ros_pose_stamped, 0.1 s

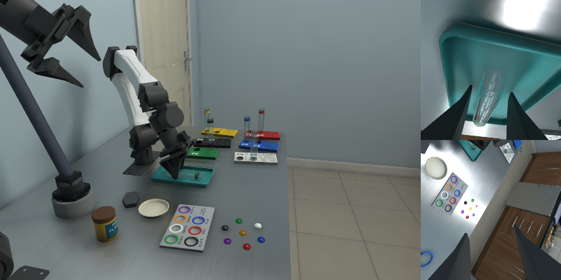R 175 -99 384, 50 55 -67, 32 61 73, 55. L 213 219 19, 47 3 -88, -1 100 3, 45. Camera 509 -555 453, -22 90 -37, 97 23 -1
right_pose: {position: {x: 0.1751, y: -0.0988, z: 0.3839}, orientation: {x: 0.254, y: 0.879, z: 0.363, w: 0.178}}
right_gripper: {position: 0.0552}
left_pose: {position: {x: 0.2128, y: 0.2187, z: 0.0187}, orientation: {x: -0.001, y: 0.970, z: 0.017, w: 0.241}}
left_gripper: {position: 0.0450}

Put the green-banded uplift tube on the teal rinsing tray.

right_pose: {position: {x: 0.1751, y: -0.0988, z: 0.3836}, orientation: {x: 0.255, y: 0.879, z: 0.362, w: 0.178}}
left_pose: {position: {x: 0.2109, y: 0.2201, z: 0.0216}, orientation: {x: 0.000, y: 0.971, z: 0.020, w: 0.236}}
